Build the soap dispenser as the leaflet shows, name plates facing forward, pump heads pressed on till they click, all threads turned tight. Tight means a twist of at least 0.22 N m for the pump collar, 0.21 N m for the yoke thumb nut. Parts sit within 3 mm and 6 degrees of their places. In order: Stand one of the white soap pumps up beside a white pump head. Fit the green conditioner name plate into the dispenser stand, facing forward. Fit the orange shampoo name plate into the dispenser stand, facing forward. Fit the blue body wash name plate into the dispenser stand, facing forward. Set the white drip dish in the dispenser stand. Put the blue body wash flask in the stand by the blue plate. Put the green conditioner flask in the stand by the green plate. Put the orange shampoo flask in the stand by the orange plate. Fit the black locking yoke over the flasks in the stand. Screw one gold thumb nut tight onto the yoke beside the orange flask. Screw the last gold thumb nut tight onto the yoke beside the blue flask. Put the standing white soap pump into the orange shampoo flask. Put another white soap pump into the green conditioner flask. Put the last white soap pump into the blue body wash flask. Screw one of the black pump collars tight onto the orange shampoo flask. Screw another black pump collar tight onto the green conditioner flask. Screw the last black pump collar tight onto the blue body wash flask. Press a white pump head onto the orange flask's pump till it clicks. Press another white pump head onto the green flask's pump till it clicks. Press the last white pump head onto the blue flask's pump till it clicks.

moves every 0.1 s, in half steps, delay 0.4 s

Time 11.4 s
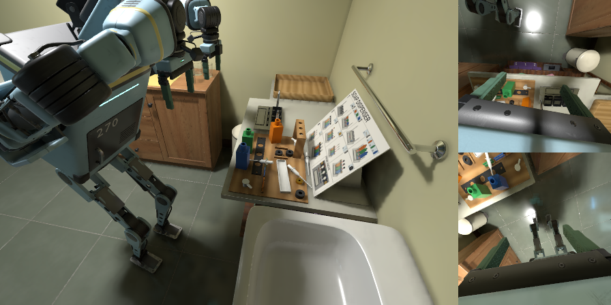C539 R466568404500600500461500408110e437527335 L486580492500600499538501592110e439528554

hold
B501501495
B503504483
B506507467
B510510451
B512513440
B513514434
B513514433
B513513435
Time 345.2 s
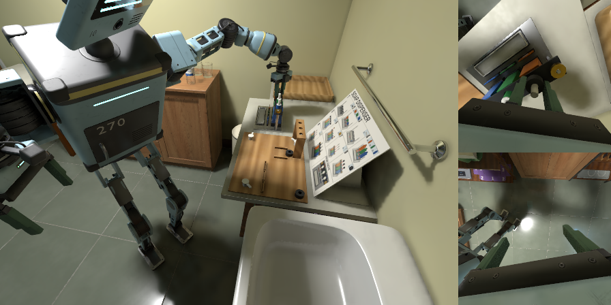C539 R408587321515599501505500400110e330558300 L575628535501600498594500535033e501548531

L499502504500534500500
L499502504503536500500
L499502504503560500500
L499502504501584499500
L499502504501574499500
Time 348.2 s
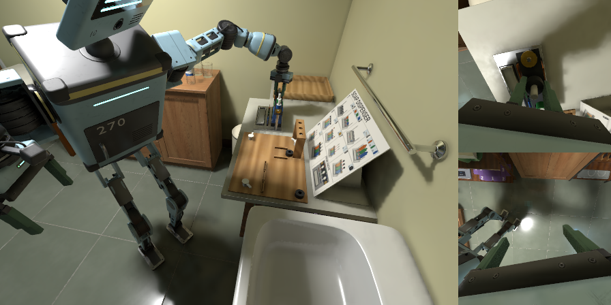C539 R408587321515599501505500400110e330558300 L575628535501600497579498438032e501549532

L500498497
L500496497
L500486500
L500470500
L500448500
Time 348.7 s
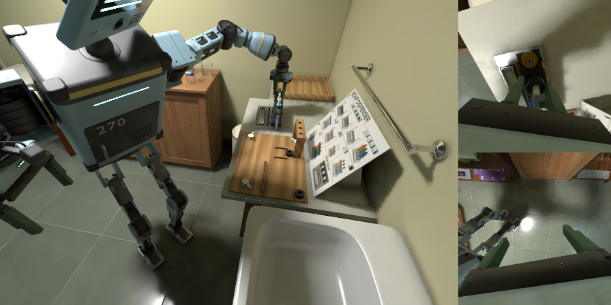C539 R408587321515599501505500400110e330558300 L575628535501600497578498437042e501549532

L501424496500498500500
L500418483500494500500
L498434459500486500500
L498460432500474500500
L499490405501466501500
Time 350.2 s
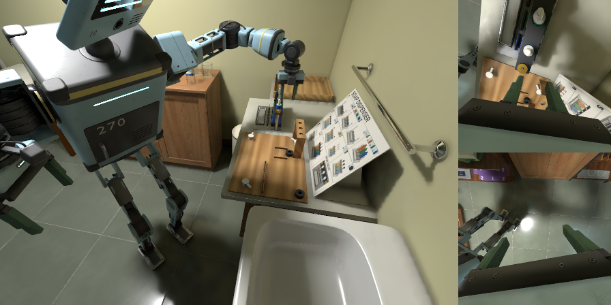C539 R408587321515599501505500400110e331558300 L573612482501600499600499499045e508552526

L496516383499454499500e543570417
L497516381499456499500e539562410
L497520384500456500500
L497518384500456500500
L496516383499456501503
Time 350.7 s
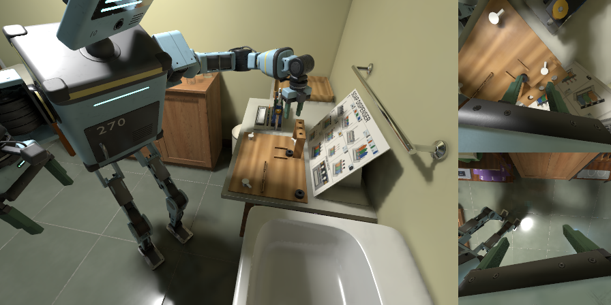C539 R408586321515599501505500400110e331557300 L572616450501600499591499540048e521575508

L497518384499456501500e517520398
L497518384500456500500e513504399
L497518384499458499500e507502397
L497522390499460499500e498506398
L498532401500466500500e492508404
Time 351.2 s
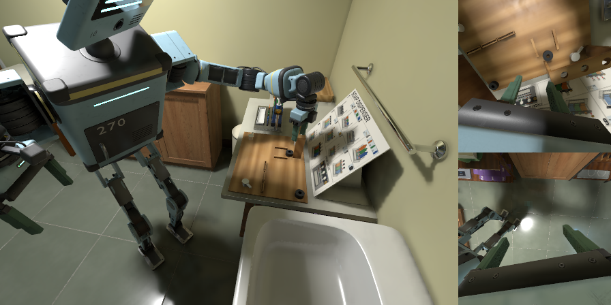C539 R408587321515599501505500400110e331558300 L571621417500600500567500574051e529586480

L498544415499476499500e488508420
L499560438499486499500
L500564456
L499566469
L499550475
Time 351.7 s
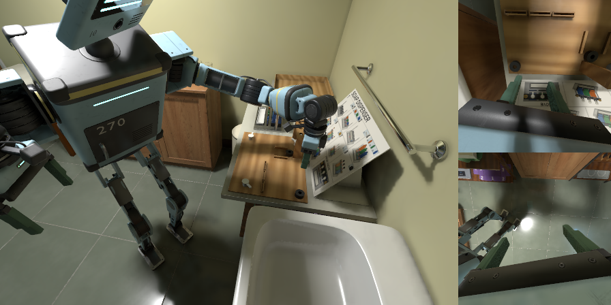C539 R408587321515599501505500400110e331558300 L570629389500600501539499592051e528588453

L500530486
L500514494
hold
L500502500
hold
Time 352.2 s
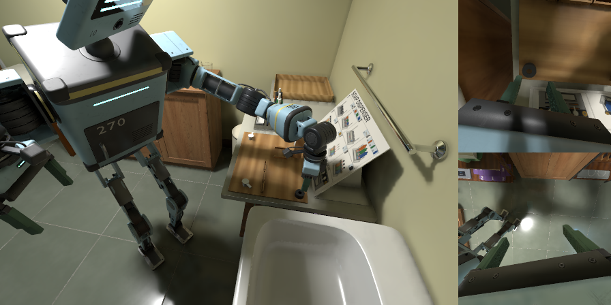C539 R408587321515599501505500400110e330557300 L570643380500600500537500593051e524591443

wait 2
L500496500500498500500
L500490500500492500500
L499486499500476500500
L499486499501458501500
L497492497501440501500
L496498496500426500500
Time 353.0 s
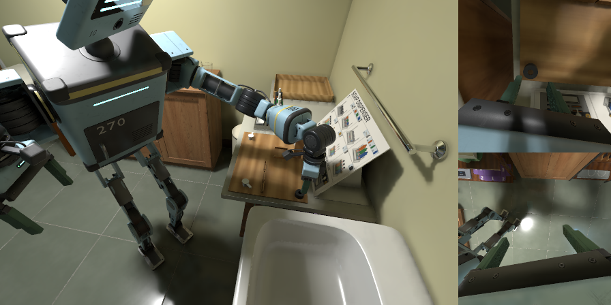C539 R408587321515599501505500400110e330557300 L570643380500600500536500593051e524591443

L496504496500422500500
L496504496500422503500
L494502497501422501500
L494502497501420501500e497502494
L496502496501422501500
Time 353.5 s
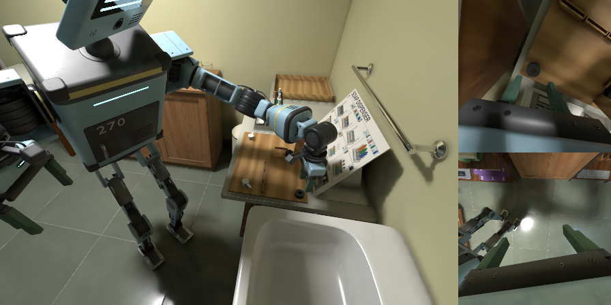C539 R408587321515599501505500400110e330558300 L569641379500600501485499599051e523592441

L496504496501426501500
L496508496500440500500
L499510499501456499500
L500510500501476501500
L500508500500490500500
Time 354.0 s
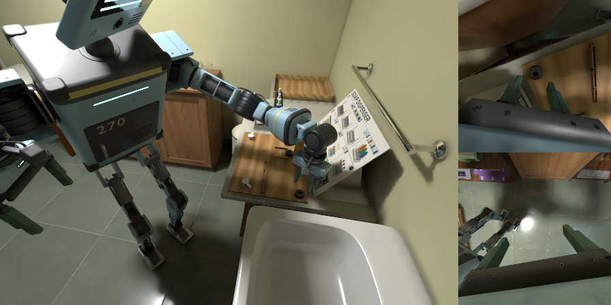C539 R408587321515599501505500400110e330557300 L567642378497600502422497563051e521594439

hold
hold
hold
hold
hold
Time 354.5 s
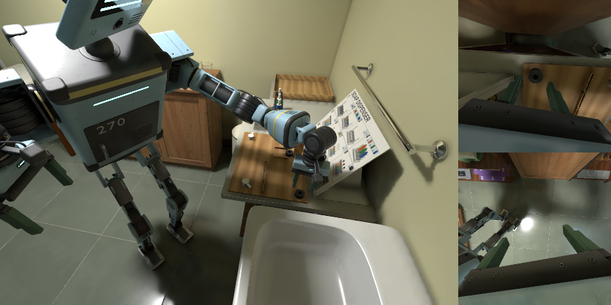C539 R408587321515599501505500400110e330557300 L567644378497600501408496538051e520595438

L500496500500502500500
L500492500500506500500
L500488500500520500500
L500488500500534500500
L497492500499550499500
L497496500497562500500
L497502500497566500500
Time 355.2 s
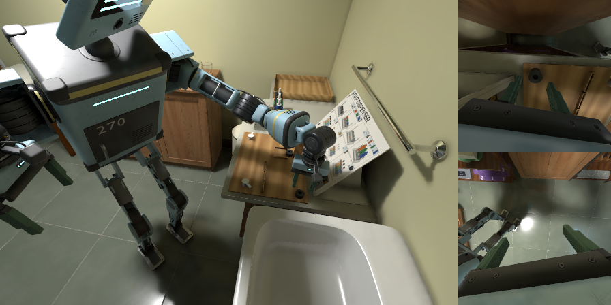C539 R408587321515599501505500400110e330557300 L567643378497600501409497542051e521594438

L497504500499564499500
L499508501499548499500e506498511
L500510500499534499500
L500508500500518500500
L499506499500506500500
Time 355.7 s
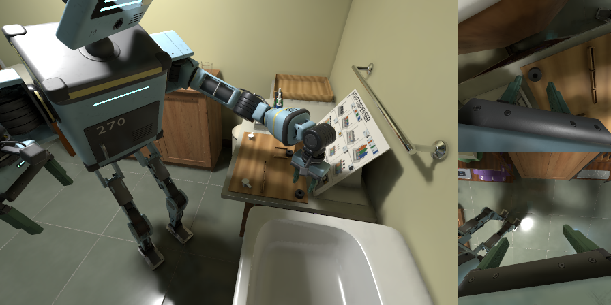C539 R408587321515599501505500400110e330557300 L567642378498600501443499582051e522594440

hold
hold
hold
hold
hold
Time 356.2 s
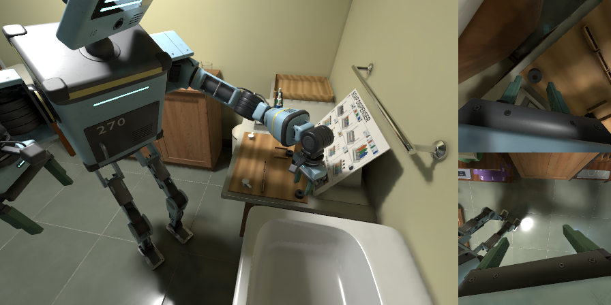C539 R408587321515599501505500400110e330557300 L566644378499600500462499592051e522594441

L501506501
L501514501
L501530501501500501500
L501540501
L501542501
L501534501501500499500
L500522500
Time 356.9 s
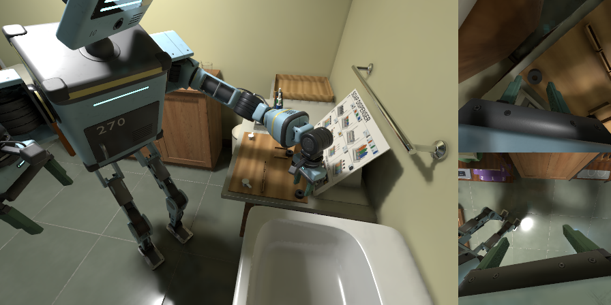C539 R408587321515599501505500400110e330557300 L567647378499600501462499592051e522595441

L500510500
L500504500
L500502500500500500479
hold
hold
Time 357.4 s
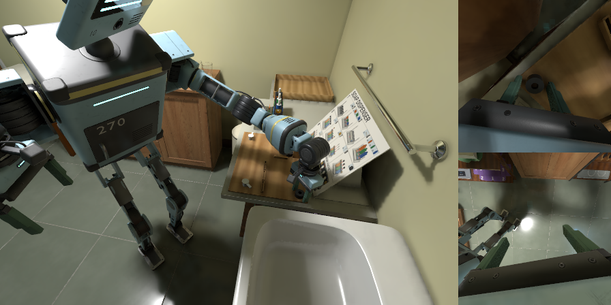C539 R408587321515599501505500400110e330557300 L567654378499600501462498592051e520597439

hold
hold
hold
L499500501
L500494503
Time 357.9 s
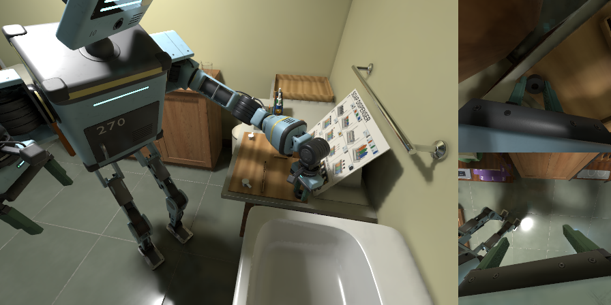C539 R408587321515599501505500400110e330557300 L567655378499600501462499592033e520597439

L499476507
L500456511
L502432527
L502412541
L501406554500496500500e525476560
L500410564500488500500
L500430581500478503500e519480579
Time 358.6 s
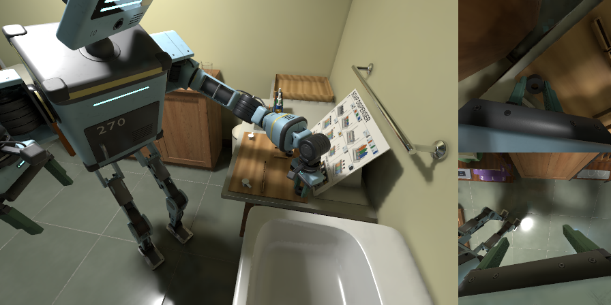C539 R408587321515599501505500400110e330558300 L567648381499600501462498592033e522596444

L502452599500466503500e519472601
L503466610500458500500e516458620
L501474617500452500500e503462619
L501478620499450501500e490472612
L501478617499450501500e483474605
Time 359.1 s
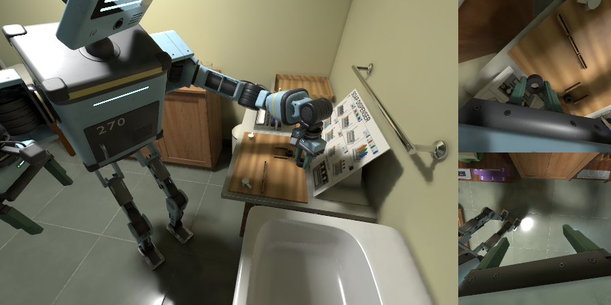C539 R408587321515599501505500400110e330558300 L567626399499600501451499587033e528590465

L501478617501452501500e477470600
L503476619501452501500e471456600
L503476616500452500500e467448593
L501476617500450500500e458436593
L501476617500450500500
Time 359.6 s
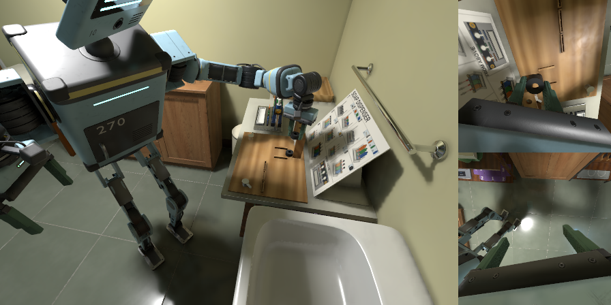C539 R408587321515599501505500400110e330558300 L568619431499600500417500556033e525581496

L503476616500452500500
L504476617500452500500
L504478617500452500500e446406548
L504476617500452500500e449416537
L503476616500452500500
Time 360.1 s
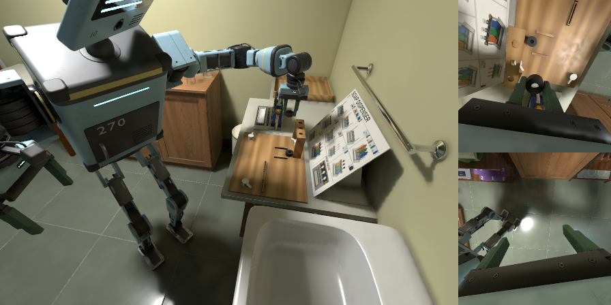C539 R408587321515599501505500400110e331558300 L569613463499600500401499513033e514562520

L503478616500452500500
L503486610500456500500
L502504596500464500500
L500524578500476500500
L501542557500488500500
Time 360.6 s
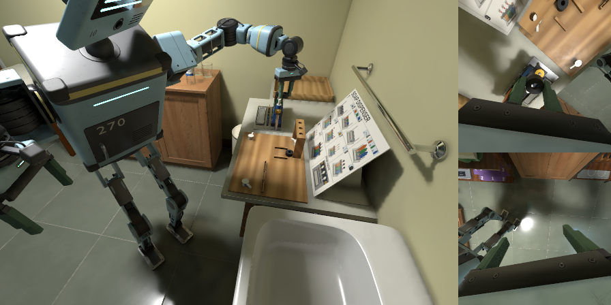C539 R408587321515599501505500400110e330558300 L570606495499600499406499467033e500542530

L502546535
L500536520
L499520510
hold
hold
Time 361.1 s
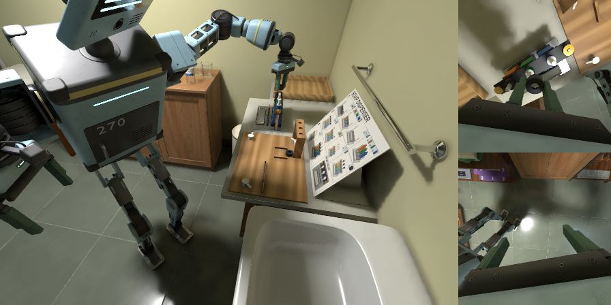C539 R408587321515599501505500400110e330558300 L571612517499600498417498445033e497540532

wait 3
L503502500
L504504498
L506504497
L504506498
L503508500
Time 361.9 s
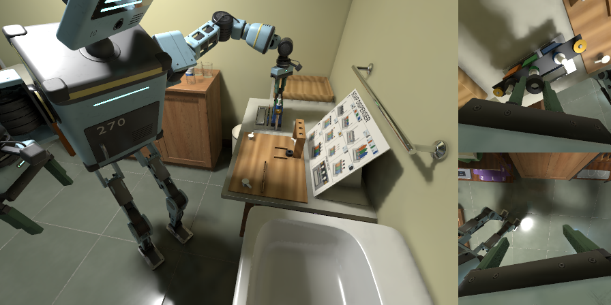C539 R408587321515599501505500400110e331558300 L571616519500600498416499445033e497541532

L501510501
L500510500
L500512500
L500512500
L500510500
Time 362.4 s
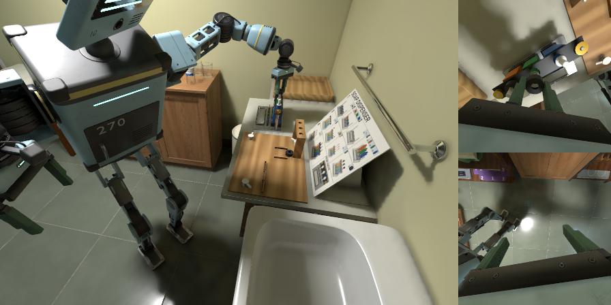C539 R408587321515599501505500400110e331558300 L572617519499600498416499445033e498542532

L500510500
L500510500
L500510500
L500510500
L500512500
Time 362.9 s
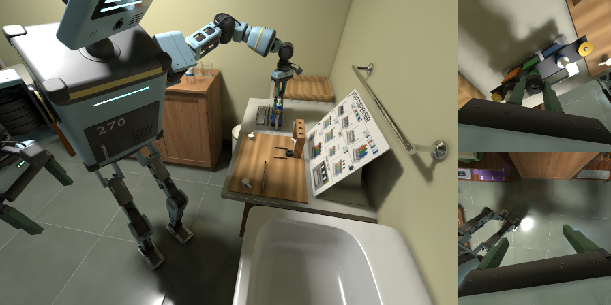C539 R408587321515599501505500400110e331558300 L572620519500600498416499445033e499543532

L501512501
L500510503
L499510501
L500508500
L500508500
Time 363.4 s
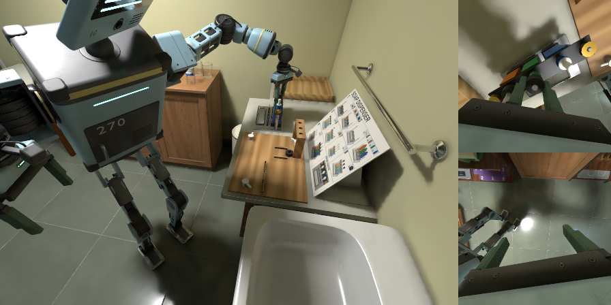C539 R408587321515599501505500400110e331558300 L572623519500600498416499445033e499544532

L500506500
hold
hold
L500500500499544499500
L500500500500588497500
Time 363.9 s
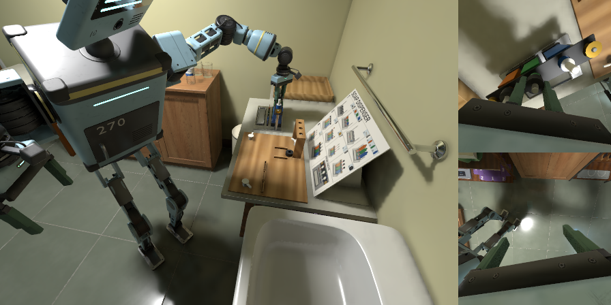C539 R408587321515599501505500400110e330558300 L572626519499600499416499445033e500544531

L500500500500606497500
L501500501501602499500
L501502499500576500500
L501502499500550500500
L500500500500538500500
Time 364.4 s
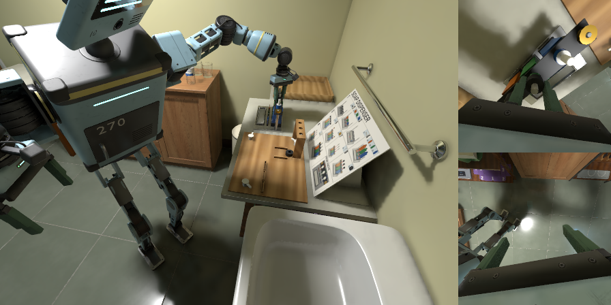C539 R408587321515599501505500400110e330558300 L572626519500600498401500485033e499545532

L500500500499536499500
L500500500499534499500
L500502500500540500500
L500502500500566500500
L500502500500592500500
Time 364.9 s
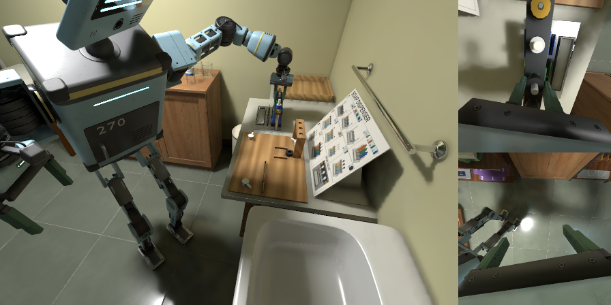C539 R408587321515599501505500400110e331558300 L572626519500600498410500543033e499546532

L500502500500604500500e496510504
L499502501500602500500
L499502501500576500500
L499502501500550500500
L499502501500538500500
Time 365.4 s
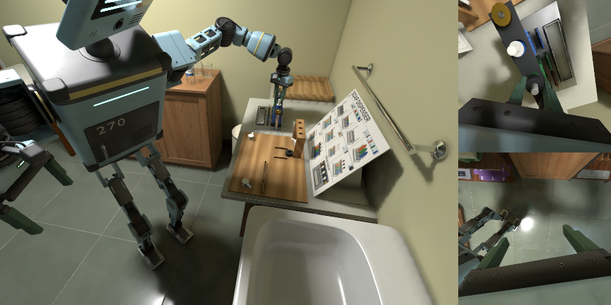C539 R408587321515599501505500400110e330558300 L572626519500600498451501587033e499547533

L499502501500536500500
L497502503500536500500
L497502503500540500500
L497502503500564500500
L499502504500590500500
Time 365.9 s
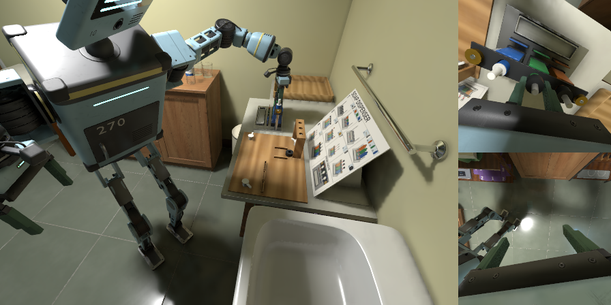C539 R408587321515599501505500400110e330558300 L572626518500600499508501600033e499548533

L499502504500604500500
L499502504500602500500
L499502504500576500500
L500502506500550500500e497508503
L500502506500538500500
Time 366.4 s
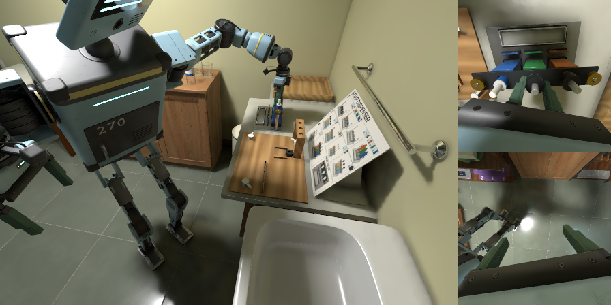C539 R408587321515599501505500400110e330558300 L572626518500600498565501576033e499549533

L500502506500536500500
L500502506503534500500
L500502506503540500500
L500502506501566499500
L502502507501592499500
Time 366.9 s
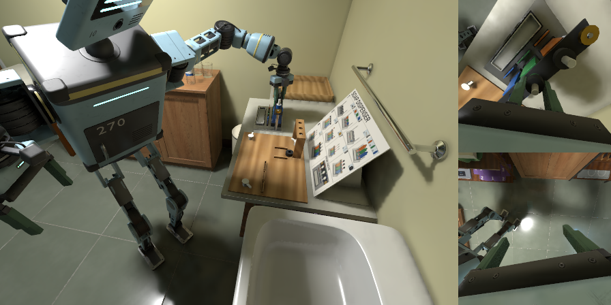C539 R408587321515599501505500400110e331558300 L572626518500600497596501527033e498550534

L502502507501602499500
L502502507501606499500
L502502507501608499500
L503502506500600497500
L503502506500576497500
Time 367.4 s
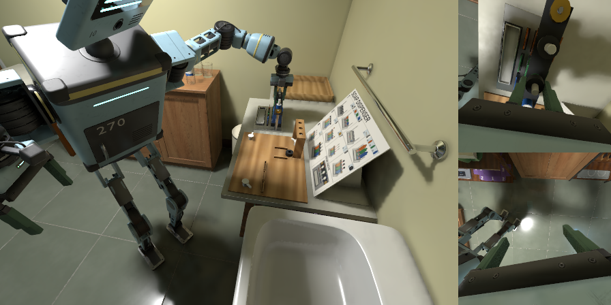C539 R408587320515599501505500400110e331558300 L572626518499600498594500466033e498550534

L503502506500550497500
L503502506500538497500
L503502506500534497500e496506504
L502502504501534499500
L502502504501532499500
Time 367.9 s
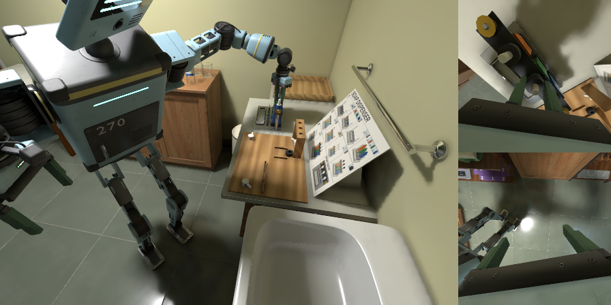C539 R408587321515599501505500400110e331558300 L571626518499600498536498407033e498551534

L502502504500520500500
hold
hold
L500500500500500500500
hold
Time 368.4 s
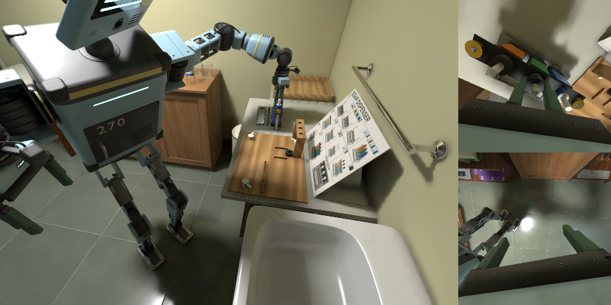C539 R408587321515599501505500400110e330558300 L571626518500600498505498400033e498552534

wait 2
L502502504500454500510
L502502504500408500508
L502500504500392500500
L500498500500392500500
L500500500499394501500
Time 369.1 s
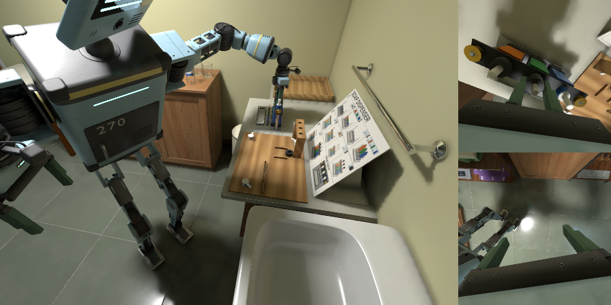C539 R408587321515599501505500400110e330558300 L572626518499600498507498400033e498551534

L500500500499394501500
L501500499500394500500e500500500
L500500500500392500500
L500500500499392501500
L500500500499394501500
